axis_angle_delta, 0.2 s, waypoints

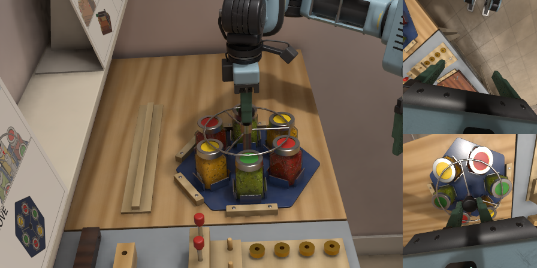R 399 -450 145, 1 0 -100, 68 74 0, 32. L 430 -31 252, 0 0 -100, 0 100 0, 110. Base. Camera 1119 285 805, -52 -64 -57, -74 66 -6

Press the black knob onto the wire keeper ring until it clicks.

right position: 0.0 -0.1 -1.0; rotation: 0.77 0.64 -0.03 0.3; gripper: 2.2
left position: 0.1 0.0 0.0
base: 0.0 0.0 0.0
